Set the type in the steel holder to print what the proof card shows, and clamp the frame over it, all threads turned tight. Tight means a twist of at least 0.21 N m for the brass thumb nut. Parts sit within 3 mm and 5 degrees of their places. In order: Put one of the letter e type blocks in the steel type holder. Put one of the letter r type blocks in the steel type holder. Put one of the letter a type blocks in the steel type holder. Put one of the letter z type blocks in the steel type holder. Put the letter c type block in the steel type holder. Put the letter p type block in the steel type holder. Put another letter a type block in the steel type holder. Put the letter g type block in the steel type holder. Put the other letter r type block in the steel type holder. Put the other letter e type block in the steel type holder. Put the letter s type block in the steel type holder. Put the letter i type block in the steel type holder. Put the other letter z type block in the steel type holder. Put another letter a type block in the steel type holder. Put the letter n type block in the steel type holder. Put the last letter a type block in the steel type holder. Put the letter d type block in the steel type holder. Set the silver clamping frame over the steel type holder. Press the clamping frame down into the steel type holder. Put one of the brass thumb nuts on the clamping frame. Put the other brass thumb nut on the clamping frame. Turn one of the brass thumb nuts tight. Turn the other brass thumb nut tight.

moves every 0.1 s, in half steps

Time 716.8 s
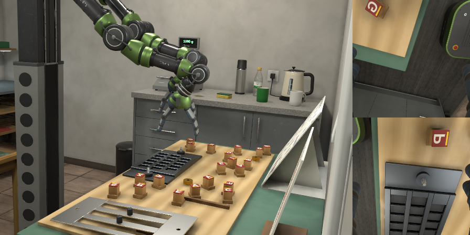C511 R505583613500600500598500481126t500425646i512574647m488574647e442497625 L503572653500600500402500518126t500575645i512426647m488426647e455489700

R496496502t500501500i500499500m500499500 L496498504t500499500i500501500m500501500
R502498502500498496500t500509500i500491500m500491500 L502498502496502498500t500491500i500509500m500509500
R512500503499494490500t500512500i500488500m500488500 L512498499490506493500t500488500i500512500m500512500
R517500507502476480500t500511499i500489499m500489499 L532498500479524484500t500489500i500511500m500511500
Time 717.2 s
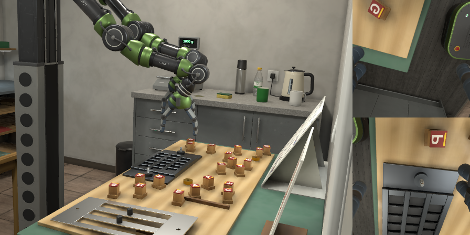C511 R506583613503600500599497483111t500435646i512563647m488563647e441497625 L504572652502600497402502520112t500565646i512436647m488436647e455489701

R517498517506450470500t500510499i500490499m500490499 L554494506464548475500t500489500i500511500m500511500
R498494528508422469500t500511500i500489500m500489500 L567486517453574464500t500489500i500511500m500511500
R475490536508400469500t500512500i500488500m500488500 L570476529447594456500t500489500i500511500m500511500
R447484538504386474500t500512500i500488500m500488500 L560464549450608450500t500489500i500511500m500511500
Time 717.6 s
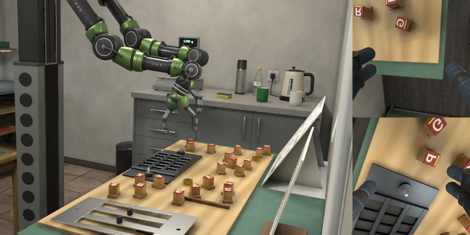C511 R507583616516598507597483516088t500447646i512552647m488552647e431506628 L514571653512596474415524547089t500554646i512448647m488448647e451497708

R423476536500378480500t500512500i500488500m500488500 L543452566460618447500t500489500i500511500m500511500
R402460528493376485500t500512500i500488500m500488500 L519442590474624446500t500489500i500511500m500511500
R382444519487376491500t500512500i500488500m500488500 L497438612488626447500t500489500i500511500m500511500
R365426506478378498500t500512500i500488500m500488500 L477436637504626448500t500489500i500512500m500512500
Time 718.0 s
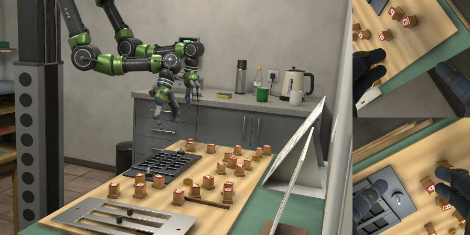C511 R492576621517597518558476578055t500463646i512536647m488536647e409518634 L520561667510584446479555581059t500538646i512462647m488462647e442509721

R352412491472384504500t500508500i500493500m500493500 L460434657520624451500t500488500i500512500m500512500
R351404480467396509500t500504499 L447434672533618456500t500497499i500502499m500502499
R358404473467412513500t500504500i500496500m500496500 L438434682543608463500t500492498i500506499m500506499
R384420475471434514500t500503500i500497500m500497500 L432434683550596470500t500498500i500502500m500502500
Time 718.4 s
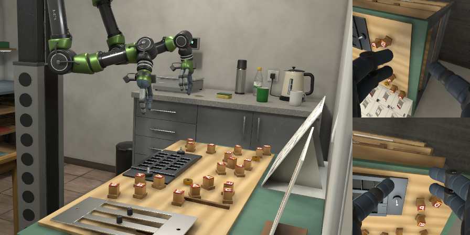C511 R469562619505600507507493599042t500470645i512529647m488529647e385523637 L512551694500591458544538581041t500529645i512471646m488471646e429517733

R419442480479456510500t500508499i500494499m500494499 L428432683556584476500t500493499i500506499m500506499
R453466486487476507500t500502500i500498500m500498500 L428432673560572483500t500499500i500503500m500503500
Rt500506499i500495499m500495499 L431432661559562487500t500496500i500503500m500503500
Rt500498501i500500501m500500501 L444442628549548492500t500492498i500506499m500506499
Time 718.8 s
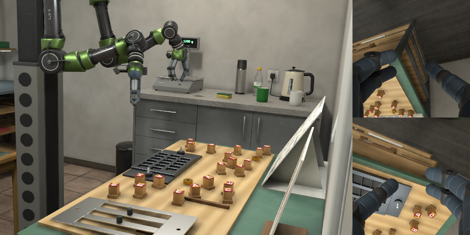C511 R461556616500600500493500600032t500476645i512525646m488525646e376524637 L502541722499599488576509564033t500525645i512475646m488475646e416522740

L459458589534532497500t500501501i500500501m500500501
L474474552520518498500
Li500497501m500497501
hold
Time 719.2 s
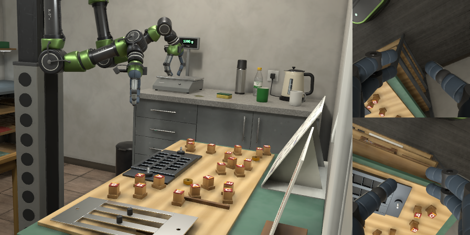C511 R461556616500600500493500600036t500473646i512526647m488526647e376524637 L498536731500600499583500556035t500526646i512475647m488475647e410523742

L498498502502500500500t500501500
L498500500
hold
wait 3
R496498502 L496498500
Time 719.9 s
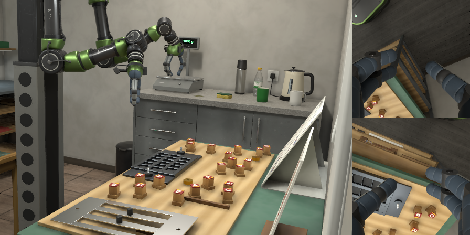C511 R461556616500600500493500600036t500473646i512526647m488526647e376524637 L498536731500600500582500557036t500527646i512474647m488474647e410523742

hold
hold
hold
hold
B502497499
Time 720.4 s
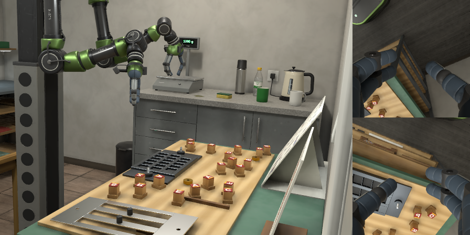C511 R460556616500600500493500600036t500473646i512526647m488526647e376524637 L497536731500600500582500557036t500527646i512474647m488474647e410523742

B505490496
B511480492
B516469487
B521460483
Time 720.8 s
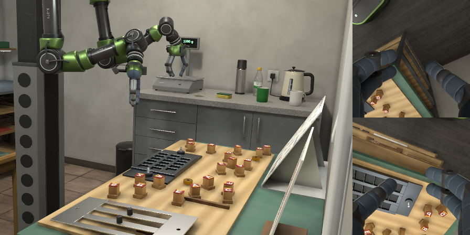C511 R461556604500600499495501600036t500473646i512526647m488526647e377524629 L501536718500600499584500554036t500527646i512474647m488474647e414523733

B524452480
B528447478
B530443477
B530441476
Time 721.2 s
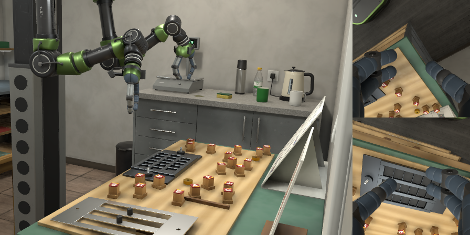C511 R462556572500600500502500600036t500473646i512526647m488526647e380524604 L510536683500600500587500549036t500527646i512474647m488474647e423523706

L496498504 B530440476
B530442476
B528445477
B525450479
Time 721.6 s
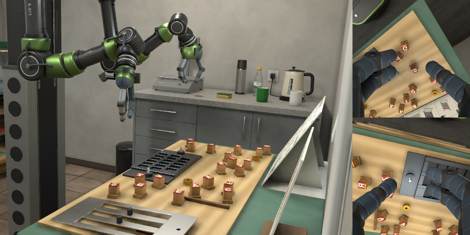C511 R461557539500600500509500600036t500473646i512526647m488526647e381524577 L516536647500600500591500542036t500527646i512474647m488474647e431523675

B522457482
B518466486
B513475489
B508485493
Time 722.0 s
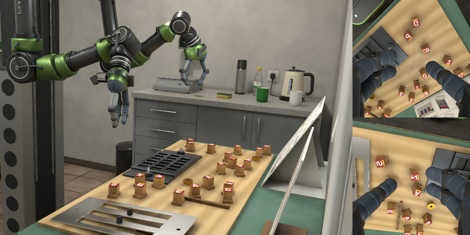C511 R459557521500600500513500599036t500473646i512526647m488526647e380524560 L518536626500600500592500539036t500527646i512474647m488474647e435523656

hold
hold
R498496506499494488500 B500500500
R496496502498486478500
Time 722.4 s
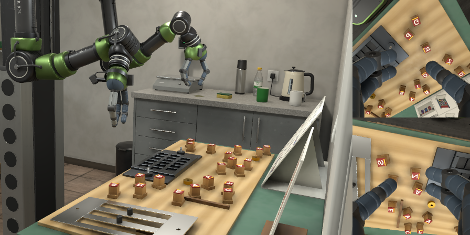C511 R459556521503600500512500599036t500473646i512526647m488526647e379524558 L518536626500600500592500539036t500527646i512474647m488474647e435523654

R494498496496482468500
R494498496499480466500
R494498498498486474500
R496496502499490484500
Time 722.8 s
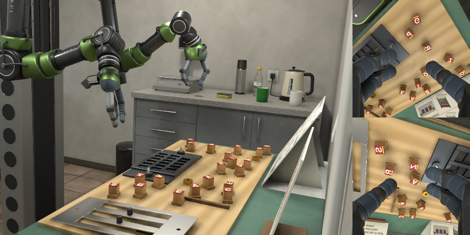C511 R458556520519598500502500600036t500473646i512526647m488526647e369523561 L518536625500600500592500538036t500527646i512474647m488474647e435523653

hold
hold
hold
hold
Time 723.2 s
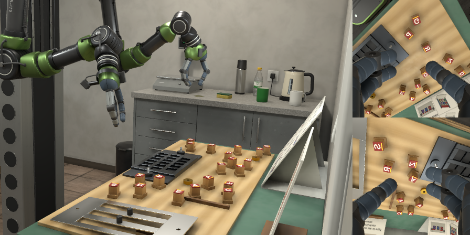C511 R459556520521598500501500600036t500473646i512526647m488526647e367522562 L519536626500600500592500538036t500527646i512474647m488474647e435523653

hold
hold
hold
hold
hold
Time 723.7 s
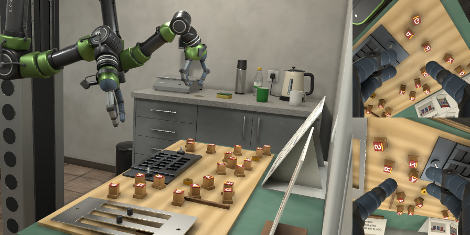C511 R458556520521598500501500600036t500473646i512526647m488526647e367522562 L518536625500600500592500538036t500527646i512474647m488474647e435523653

R508498499500504502500
R525496494500510506500
R565492489501522512500
R606490482502536520500
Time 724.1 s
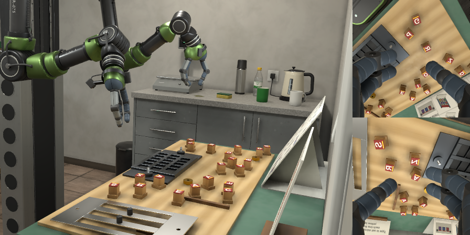C511 R464555519517599499508500600036t500473646i512526647m488526647e373523560 L518536625500600500592500538036t500527646i512474647m488474647e435523653

R636494478504546526500
R644502477506548529500
R618504483504538522500
R579502488503526516500
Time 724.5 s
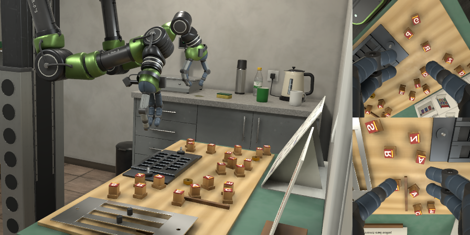C511 R485556515502600499531500595036t500473646i512526647m488526647e404521552 L519537625500600500592500538036t500527646i512474647m488474647e435523653

R537500495501514508500
hold
R500498500
hold
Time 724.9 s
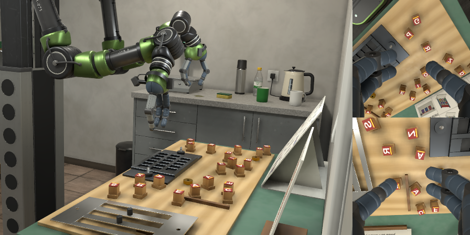C511 R488556515500600499535501594036t500473646i512526647m488526647e411518551 L518536625500600500592500538036t500527646i512474647m488474647e435523654

hold
hold
hold
hold
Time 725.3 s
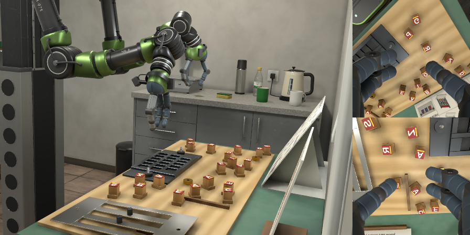C511 R488556515500600500535501594036t500473646i512526647m488526647e412518551 L519536625500600500592500538036t500527646i512474647m488474647e435523654

R498498502
hold
hold
hold
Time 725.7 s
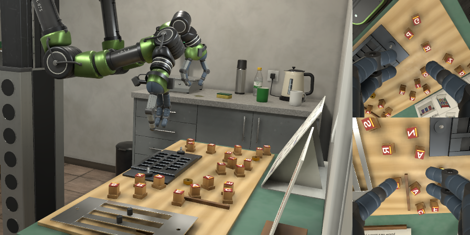C511 R488556515500600500535501594036t500473646i512526647m488526647e412518551 L518536625500600500592500538036t500527646i512474647m488474647e435523654

R503506492 L500508500500496500500
R505516482502500500500 L504522500500488500500
R511540461502498498500 L512556499500470502500
R519562439504496498500 L520592498498454502500
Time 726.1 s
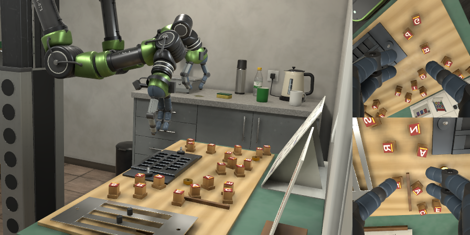C511 R489560511500600500534500594036t500473646i512526647m488526647e413518550 L520541625499600500588501547036t500527646i512474647m488474647e435523654

R522584427504494498500 L526626498498440502500
R524590426504494498500 L528646498498436502500
R517576441 L526650498498438502500
R511554461502498498500 L522640500498444502500
